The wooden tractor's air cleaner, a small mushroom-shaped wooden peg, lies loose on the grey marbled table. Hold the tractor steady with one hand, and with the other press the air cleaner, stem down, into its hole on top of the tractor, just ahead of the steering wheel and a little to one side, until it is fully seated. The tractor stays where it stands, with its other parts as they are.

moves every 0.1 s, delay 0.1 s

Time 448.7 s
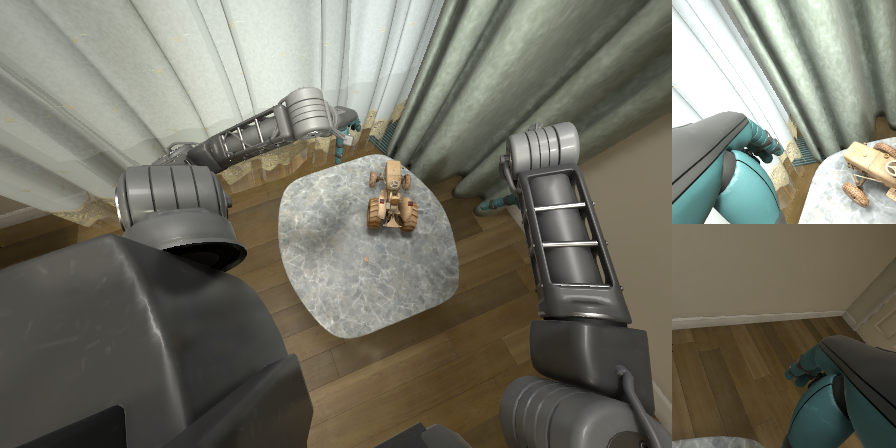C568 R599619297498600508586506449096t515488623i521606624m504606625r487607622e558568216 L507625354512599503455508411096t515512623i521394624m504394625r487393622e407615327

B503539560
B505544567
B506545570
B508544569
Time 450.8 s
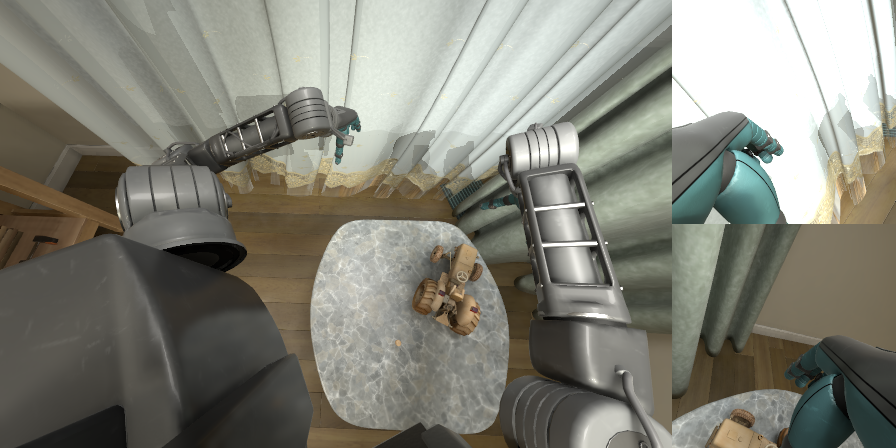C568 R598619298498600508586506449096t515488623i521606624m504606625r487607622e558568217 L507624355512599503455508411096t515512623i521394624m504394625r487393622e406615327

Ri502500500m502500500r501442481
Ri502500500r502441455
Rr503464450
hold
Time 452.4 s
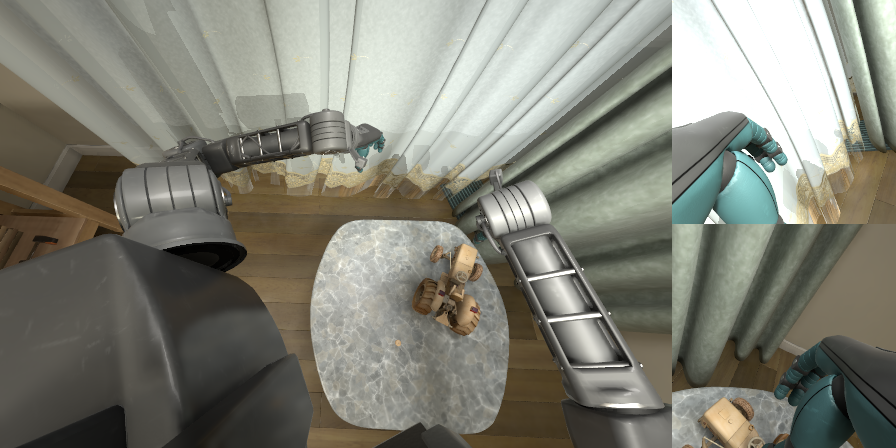C568 R590628284497600507599504483043t515518624i524574625m506576625r490540566e572571194 L524634348517598503435514426071t515494625i521409625m504408625r488409622e411615331

R485516477500482499500t500502500i500497500 L523516474502514497500i500501500e509501504
R485516477499482500500t500501500i500499500 L522516473502513497500
R485516477499481500500t500501500 L521515472501513497500
R486516477500481500500 L521514471501513497500
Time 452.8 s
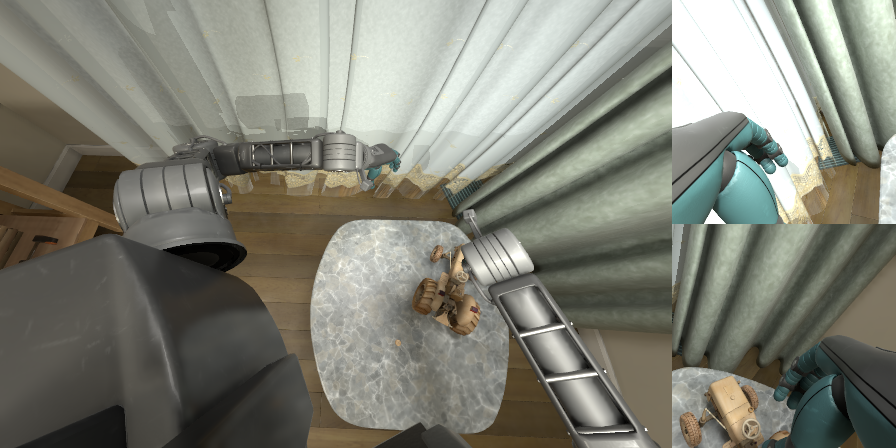C568 R583635274497600505599503510038t515520624i524572625m506573625r490540566e576573179 L534641337521598502422518440070t515495625i521411626m504410625r488409622e415616333

R486516476500482499500 L520513470501513497500
R485516476500482499500 L519513469502514498500
R485516477500482500500 L517512469502514498500
R485516477499482500500 L517511469501513497500
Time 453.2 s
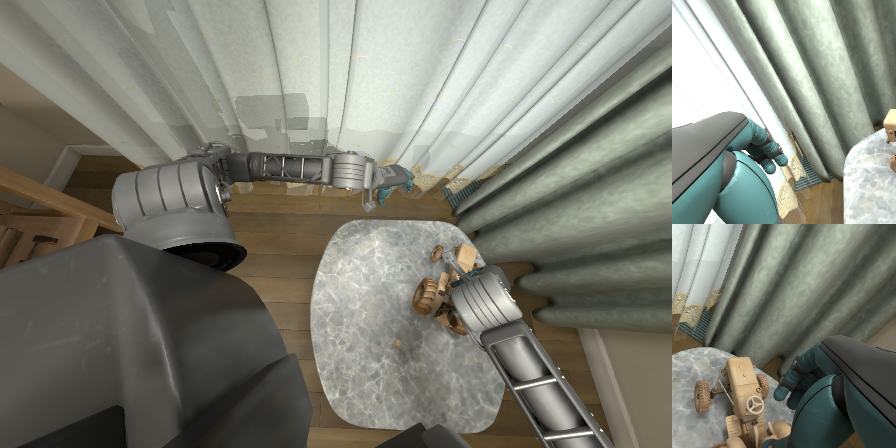C568 R577641264497600504593501537038t515520624i524573625m506573625r490540566e577574165 L543647324525597500412523458071t515496625i521411626m504410625r488409622e421620332

R485516477499482499500 L516511469501513497500
R486516477500482499500 L515510468501513497500
R486516476500482500500 L515509468501513498500
R486516476500481500500 L514508468501514498500
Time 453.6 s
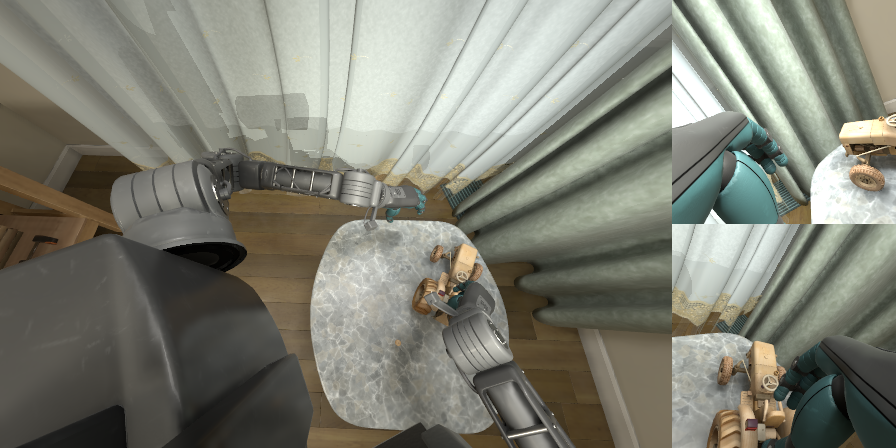C568 R571648254497600503580501560038t515520624i524573625m506573625r490540566e576575152 L550651310528596497407527476071t515496625i521411626m504410625r488409622e426624331

R486516477500481499500 L514508469502514497500
R486517478500482499500 L513507469502513497500
R486519478500482500500 L512506469501513497500
R487521479500482500500 L512506469501513498500
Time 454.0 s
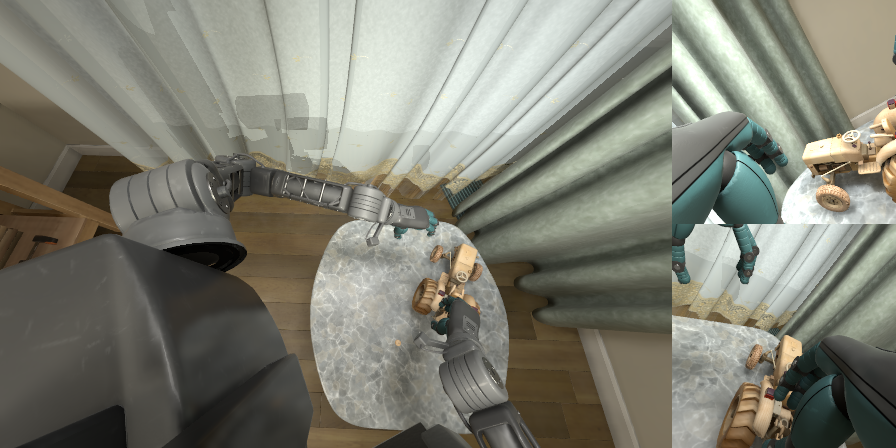C568 R565655244498600502560500580038t515520624i524573625m506573625r490540566e574575140 L556654297531595494405531496071t515496625i521411626m504410625r488409622e433627330

R488522481499482499500 L512506470501513498500
R489524482499482499500e493505485 L512506471501514497500
R490525484500482500500e491511484 L511507471502514497500
R491527485500482500500e491514487 L510508471502513498500
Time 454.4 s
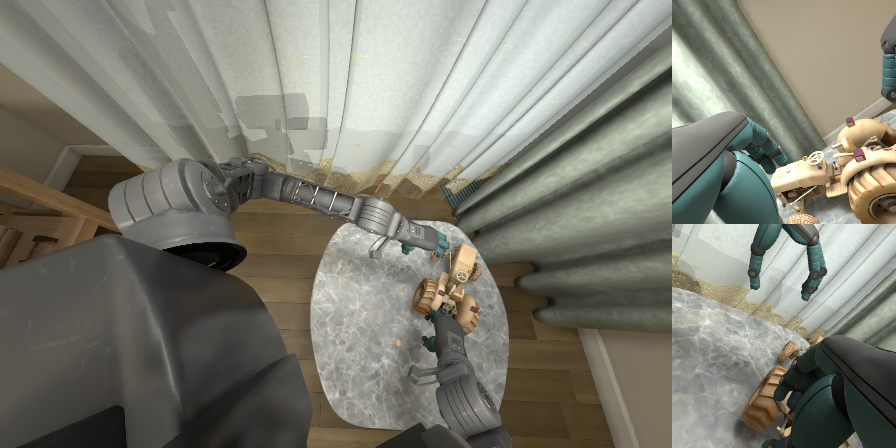C568 R560665236499600500537500593038t515520624i524573625m506573625r490540566e570577132 L562657283533594489407534516071t515496625i521411626m504410625r488409622e440628329

R492528486500482499500e496508495 L509510472501513498500
R493529488500481499500e501502503 L509511474501513497500
R493529490500483499500e504501509 L509513476501512497500
R493529490500487499500e504503510 L508514477501509498500
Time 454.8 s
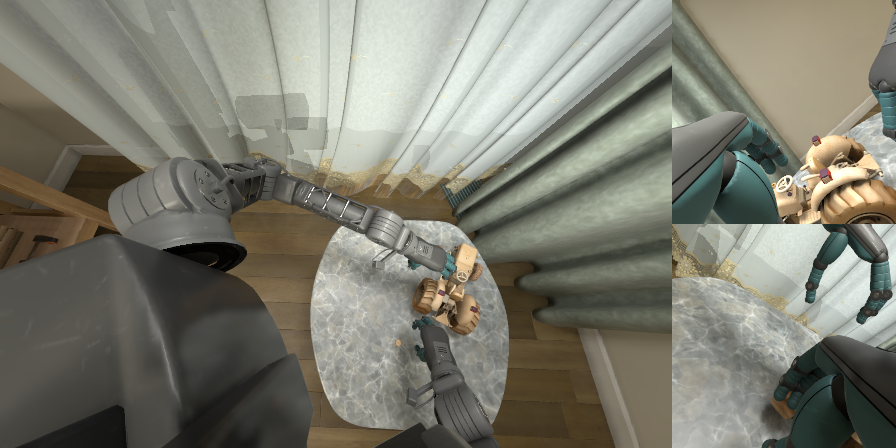C568 R557675230499600500514500599038t515520624i524573625m506573625r490540566e569580129 L565660273533593486412536532071t515496625i521411626m504410625r488409622e448629329

R493529489500491500500e501508506 L506515478500505500500
R493527488499495500500 L504514480500502500500
R494523490 L503513484
R496517494500500500500 L502510489
